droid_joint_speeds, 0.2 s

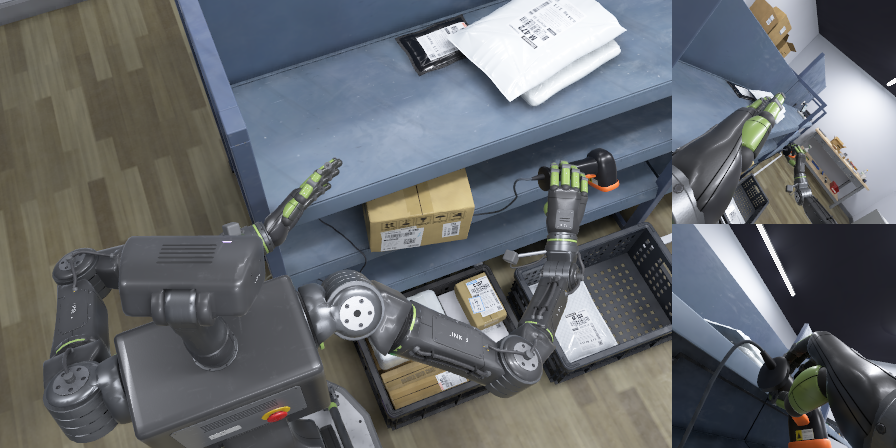R joints -51 45 44 69 39 49 27, 238 -760 931, 84 -46 -29, 28 -9 96, 29, tips 16 23 124, 20 66 126, 4 68 125, -13 63 121, -28 63 109. L joints 64 3 -85 122 -1 -35 148, 224 -272 1115, -48 -88 -4, -87 48 -11, 30, tips 56 -104 74, 27 -144 97, 4 -153 102, -18 -145 97, -40 -123 85. Torso joints 401. Camera -346 -106 2211, 45 -12 -89, -35 -94 -5

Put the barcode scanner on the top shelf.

[0.03, 0.22, 0.03, -0.23, -0.26, 0.46, -0.08, 0.85, 0.000, 0.000, 0.000, 0.000, 0.000, 0.000, 0.000, 0.000, 0.000, 0.000, 0.000, 0.000, 0.000, 0.000, 0.000, 0.00, 0.00, 0.00, 0.00, 0.00, 0.00, 0.00, 0.69, 0.000, 0.000, 0.000, 0.000, 0.000, 0.000, 0.000, 0.000, 0.000, 0.000, 0.000, 0.000, 0.000, 0.000, 0.000, 0.000]
